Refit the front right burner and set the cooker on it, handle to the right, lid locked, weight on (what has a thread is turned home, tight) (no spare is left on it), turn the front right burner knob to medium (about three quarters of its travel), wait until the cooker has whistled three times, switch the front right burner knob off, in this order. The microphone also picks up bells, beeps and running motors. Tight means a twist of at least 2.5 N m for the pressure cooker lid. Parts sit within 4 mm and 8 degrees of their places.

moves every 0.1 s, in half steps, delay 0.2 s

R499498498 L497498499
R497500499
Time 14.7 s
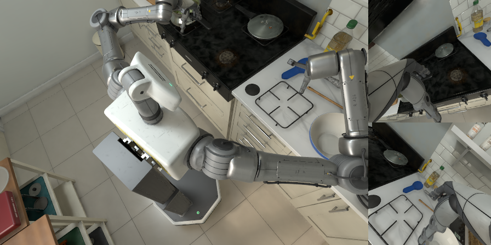C563 R604693383500600500565500576104t509490633i525612635m507613635r489613631e603674283 L487684473500600500435500424104t509510633i525388635m506387635r489387631e385663462

R491502504503500503500
R482508513506500508500e501506506
R470514522509500516500e500508511
R459520531514500522500e501512506
R447524539519500529500e499518512
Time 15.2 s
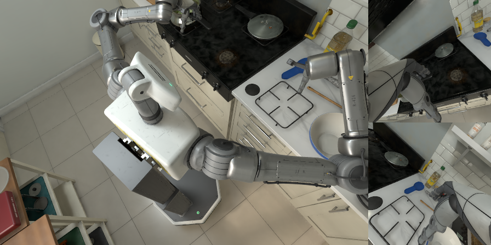C563 R601694385495600503565501576104t509490633i525612635m507613635r489613631e603674284 L486683473500600500435500424104t509510633i525388635m506387635r489387631e385663462

R436526544521502537500e500522509
R425526547523504547500e498524514 L498498496
R414526552525508555500e498528514
R407520552525512566500e497530512
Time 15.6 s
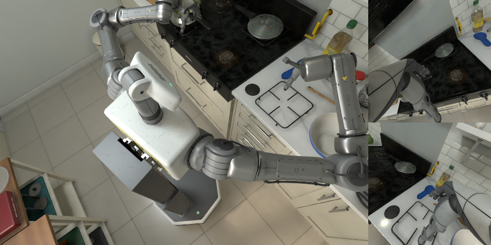C563 R586700396468593518565508576104t509490633i525612635m507613635r489613631e603678286 L486684473500600500435500424104t509510633i525388635m506387635r489387631e385663462

R403514552523516575500e496534515
R407504552522520584500e495536513
R414496552518526595500e493540514
R430490549514534604500e492544510
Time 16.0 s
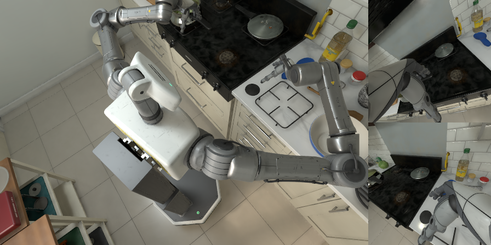C563 R567702407433566535564527572104t509490633i525612635m507613635r489613631e602684288 L486683473500600500435500424104t509510633i525388635m506387635r489387631e385663462

R448488550508540610500e490546513
R473492547504544617500e488550512
R500494548499548625500e487548515
R528492549494552634500e487546519
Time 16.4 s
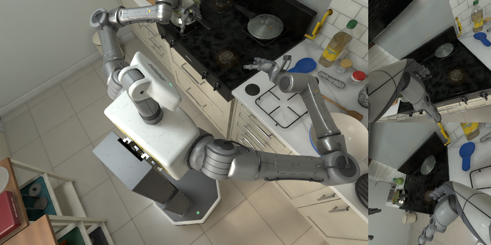C563 R552698420419501558544566561104t509490633i525612635m507613635r489613631e600693291 L486684473500600500435500424104t509510633i525388635m506387635r489387631e385663462

R551490550491556640500e487544525
R566492545492554644500e486538533
R572500538497552644500e487532534
R574524528495550640500e487530534
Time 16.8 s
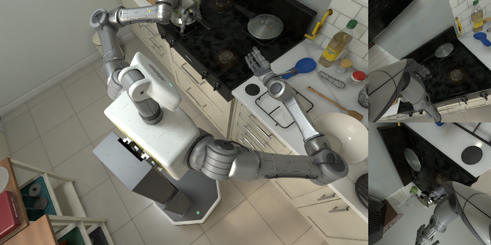C563 R562693432476447582485585551104t509490633i525612635m507613635r489613631e598701296 L486683473500600500435500424104t509510633i525388635m506387635r489387631e385663462

R569542517499548639500e488526536
R561558510500548638500e487524539
R549568507502550633500e488520541
R537570503504552627500e487516545
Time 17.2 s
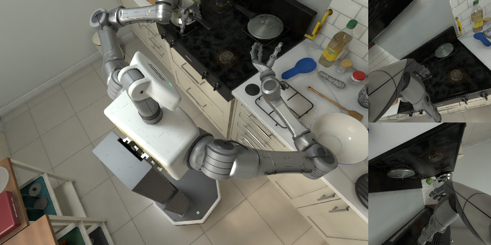C563 R581701438557469576435539565104t509490633i525612635m506613635r489613631e595707303 L486684473500600500435500424104t509510633i525388635m506387635r489387631e385663462

R522570499506554622500e486514548
R505568498507554613500e486512548
R493564494507556604500e485508550
R483560492506556596500e486504548
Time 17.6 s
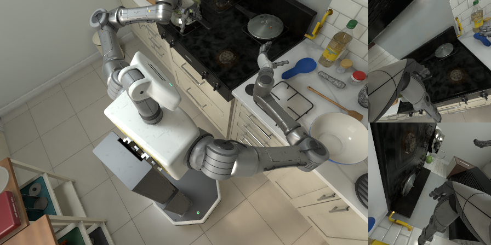C563 R589719438580537548457479588104t509490633i525612635m506613635r489613631e592710312 L486684473500600500435500424104t509510633i525388635m506387635r489387631e385663462

R474554490504556588500e487502545
R467550486503556575500e486502546
R461544482501554565500e485502544
R461540480497552556500e487500539
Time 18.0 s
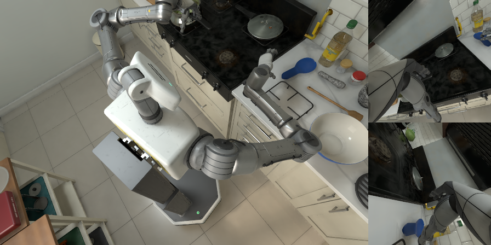C563 R584734435551583522517465592104t509490633i525612635m506613635r489613631e589711321 L486684473500600500435500424104t509510633i525388635m506387635r489387631e385663462

R462534480495548548500e488500536
R465526481496544539500e488500532
R468520482494538531500e489498529
R472516482494532525500e489498525
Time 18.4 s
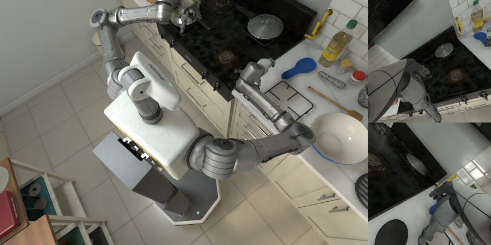C563 R575743431520598508561482577104t509490633i525612635m506613635r489613631e587712328 L486684473500600500435500424104t509510633i525388635m506387635r489387631e385663462

R477514482496528520500e491498519
R481508487495522513500e493498519
R486504489495516509500e496498515
R492502493498510505500e497498508
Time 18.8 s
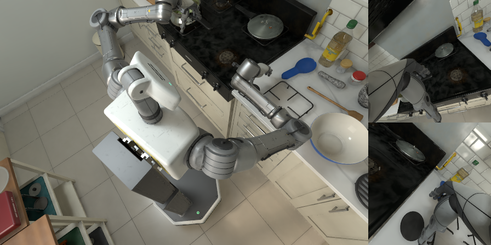C563 R568747428503600501579497561104t509490633i525612635m506613635r489613631e585712332 L486684473500600500435500424104t509510633i525388635m506387635r489387631e385663462

hold
hold
hold
hold
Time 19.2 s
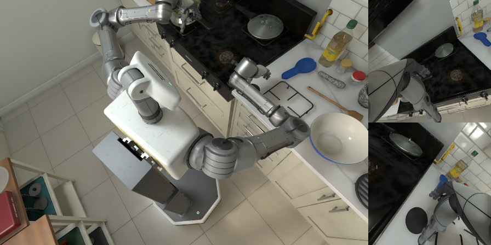C563 R567748427500600500583500555104t509490633i525612635m506613635r489613631e584712333 L486684473500600500435500424104t509510633i525388635m506387635r489387631e385662462

hold
R500498496
R499496494
hold
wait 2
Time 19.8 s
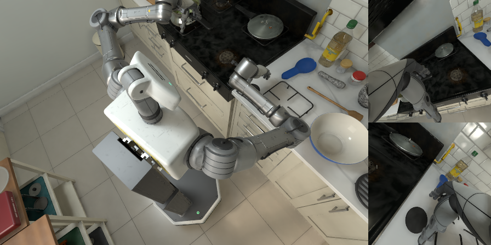C563 R567748426500600500583500556104t509490633i525612635m506613635r489613631e584712333 L486684473500600500435500424104t509510633i525388635m506387635r489387631e385662462

hold
R501498497r499489501
Rr499455493
Ri501500500r500437468
Rr501448444
Rr502477451
hold
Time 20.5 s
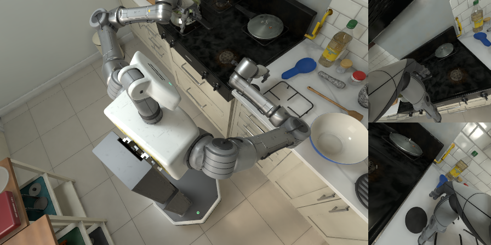C563 R567748426500600500583500556104t509490633i525612635m506613635r487554610e584712333 L486684473500600500435500424104t509510633i525388635m506387635r489387631e385662462

Rr500501492
Rt500502501i500499500
R501512497t500503501i500497501m500496500
R499532498t500506502m500498501r500500499
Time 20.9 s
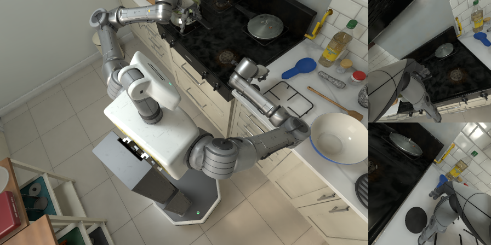C563 R567748426500600500583500556104t509490633i526612635m506613635r489544572e584712333 L486684473500600500435500424104t509510633i525388635m506387635r489387631e385662462

R499548498499500503500t500515503i499493502m500493501r500500497
R499554498t500500499i500499500m500499500r501500500
R499550498t499504501i500499500m500497500r501500500
R499540498t499513501i500495501m500493500r500500498e494514496
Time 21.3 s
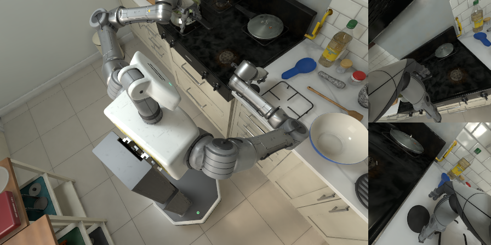C563 R567755426499600499583502556090t510500636i525607637m506608636r489544570e582716331 L486684473500600500435500424104t509510633i525388635m506387635r489387631e385662462

R500530496t499496499i500501499m500501499r500500501e497508497
R500520496i500503499
R501510497t498487497r500500502
Rt499495498m501504500
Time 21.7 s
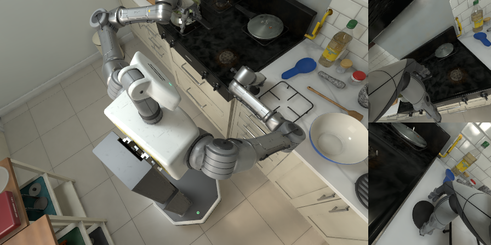C563 R567764426499600499583502556088t510501636i525606636m506605635r490544570e581718330 L486684473500600500435500424104t509510633i525388635m506387635r489387631e385662462

Rt500499500m501504501
Rm501505501
R501504497
Rm501506501
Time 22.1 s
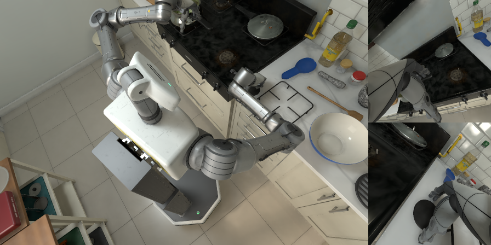C563 R567764426500600500583501556098t509493634i525609636m506606635r489544571e581719330 L486684473500600500435500424104t509510633i525388635m506387635r489387631e385663462

hold
Rm501506500
Rm501506500
R497502493
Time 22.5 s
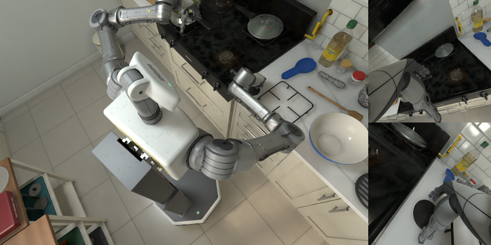C563 R567764426500600500583500556099t509494634i525609636m507608635r489544571e581719330 L486684473500600500435500424104t509510633i525388635m506387635r489387631e385663462

R490498487m500505500
R480498480500500500500
R471498476m499500500
R468496473m500497500
R466496474m500496500
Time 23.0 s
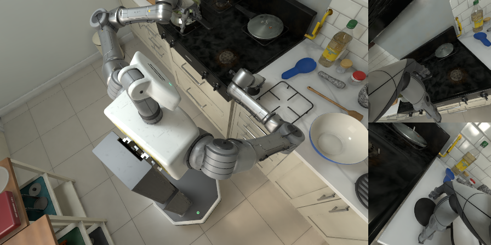C563 R564764424500600500583500556102t509494634i526609635m507614635r489544571e581721329 L486684473500600500435500424104t509510633i525388635m506387635r489387631e385663462

R469500475m500496500e497508497
R470502476502500499500e497508497
R475502478503500497500
R478504481504500494500
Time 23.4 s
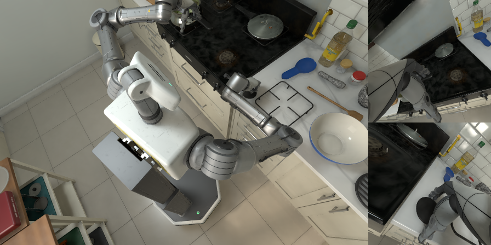C563 R557764419500600500583500556100t509494634i525609635m507610635r489544571e580723327 L486684473500600500435500424104t509510633i525388635m506387635r489387631e385663462

R481504482505500491500
R480504485507500490500
R486502489
R495500494502500499500
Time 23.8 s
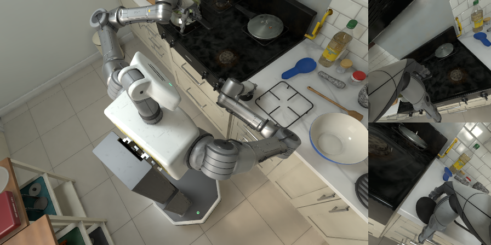C563 R552765415506600504583493555099t509494634i525609636m507609635r489544571e578726326 L486684473500600500435500424104t509510633i525388635m506387635r489387631e385663462

R498500496
hold
Rt500499500
Rt500502500i500496500m500496500
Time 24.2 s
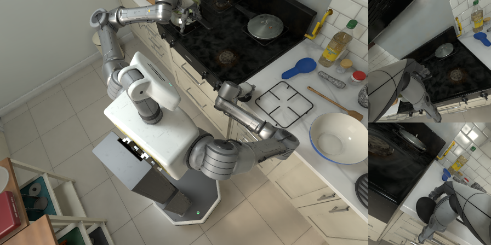C563 R551765415507600505583491555099t509494634i525609636m507609635r489544571e577727326 L486684473500600500435500424104t509510633i525388635m506387635r489387631e385663462

Rt501503500i500495500m500495500
Rt500501500i500496500m500495500
Ri500496500m500495500
Ri500496500m500495500
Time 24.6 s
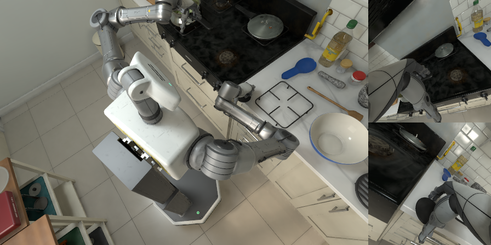C563 R551765415507600505583491555093t509495634i525604636m507605635r489544571e577726326 L486684473500600500435500424104t509510633i525388635m506387635r489387631e385663462

Ri500496500m500495500
Rt499495499i500496500m500495500
Ri500496500m500495500
Ri500496500m500495500
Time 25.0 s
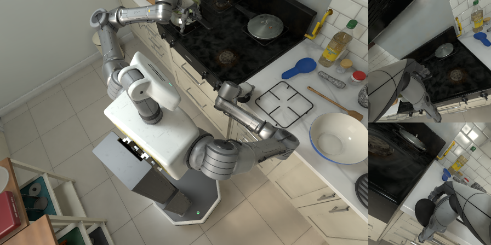C563 R551765415507600505583491555091t509492634i525599636m507600635r489544571e577726326 L486684473500600500435500424104t509510633i525388635m506387635r489387631e385663462

Ri500496500m500495501
Ri500495500m500495500
R501500497500500500500i500495500m500495500
Ri500495500m500495500
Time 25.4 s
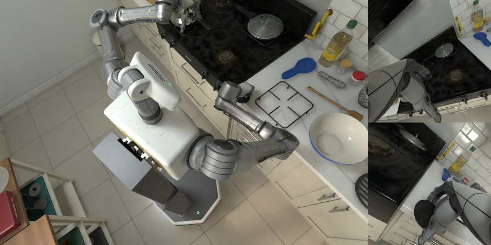C563 R551765415507600505583491555089t509490633i525594635m507596635r489544571e578726326 L486684473500600500435500424104t509510633i525388635m506387635r489387631e385663462

Ri500495500m500495500
Ri500495500m500495500
Ri500495500m500495500
Ri500495500m500495500
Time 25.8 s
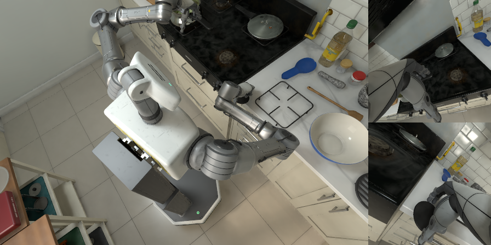C563 R551765415508600506583490555084t509490633i525589636m507592635r489544571e578726326 L486684473500600500435500424104t509510633i525388635m506387635r489387631e385663462

Ri500495500m500495500
Ri500495500m500495500
Ri500495500m500495500
R498502496i500495500m500495500
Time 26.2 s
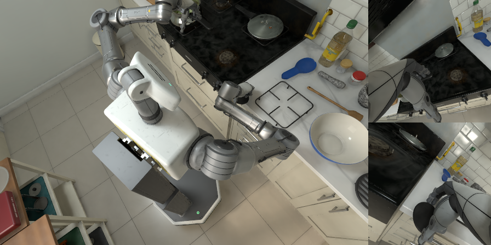C563 R551765415508600506583490555080t509490633i526586636m507587635r489544571e578726326 L486684473500600500435500424104t509510633i525388635m506387635r489387631e385663462

Ri500495500m500495500
Ri500494500m500501500
Rm500501500
Ri500493499
Rt500506502i500497499m500498500
Rt500509502i499496499m500497499r500500497
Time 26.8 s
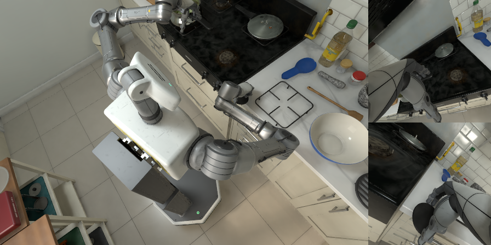C563 R551765415508600506583490555079t509489633i526584636m507586635r489544571e578726326 L486684473500600500435500424104t509510633i525388635m506387635r489387631e385663462

Rt500509502
Rt500507502m500497500r500500497
Rt500506502r500500497
Rt500506502r500500497
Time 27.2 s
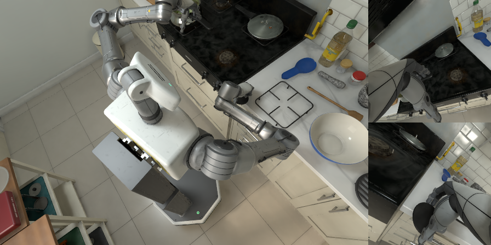C563 R551765415508600506583490555077t509491633i526583635m507585635r489544569e578726326 L486684473500600500435500424104t509510633i525388635m506387635r489387631e385663462

Rt500506502r500501498
hold
R494502492
R483500481t500506502r500500499
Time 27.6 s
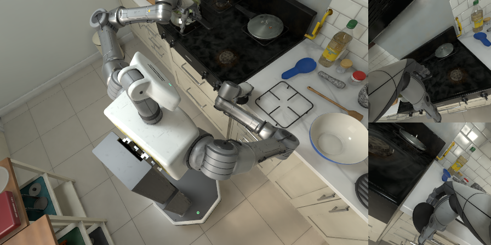C563 R551765415508600506583490555077t509491633i526583635m507585635r489545565e578726326 L486684473500600500435500424104t509510633i525388635m506387635r489387631e385663462

R474500477t499505501
R473498475t499506501e493506499
R478500481503500497500t499505501
R489502490507500490500t499506502
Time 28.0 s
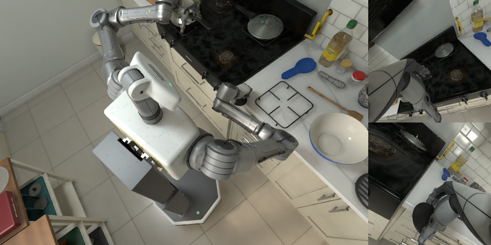C563 R547765412508600506583491555077t509491633i526583635m507585635r489545565e576728325 L486684473500600500435500424104t509510633i525388635m506387635r489387631e385663462

R495504494508500490500t499506502
R498506495510500487500t499506502
R500506496510500487500t499506502i500496500
R501508497510500487500t499506502
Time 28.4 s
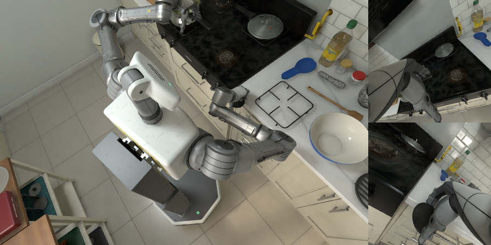C563 R545765410516598512582480554077t509491633i526583635m507585635r490544564e575730325 L486684473500600500435500424104t509510633i525388635m506387635r489387631e385663462

R501508497510500487500t499506502i500497500
R502508499511500486500t499507502m500499500
R504510498511500486500t499507502e500500504
R504508500510500487500t499508502
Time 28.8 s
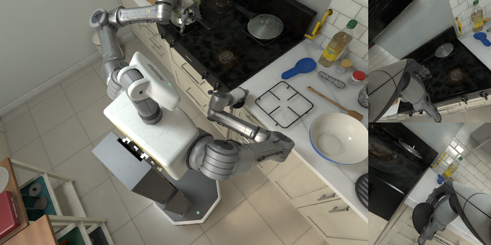C563 R545766410524595518579470553078t509490633i526582635m507584635r490544564e574731324 L486684473500600500435500424104t509510633i525388635m506387635r489387631e385663462

R508502503510500487500t499508502
R511494504508500488500t500505501m500499500
R518484512506500493500t500502500i500499500m500499500
R527474516t499496499r500499506
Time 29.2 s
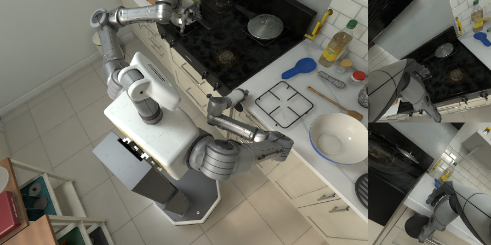C563 R547767412535590526575457550068t510497635i526580635m507583635r490544564e574731325 L486684473500600500435500424104t509510633i525388635m506387635r489387631e385663463

R520480511t500498499i500496500m500496500r500499507
Rt500501499i500495500m500495500
Ri500495500m500495500
Rt500502499i500495500m500495500
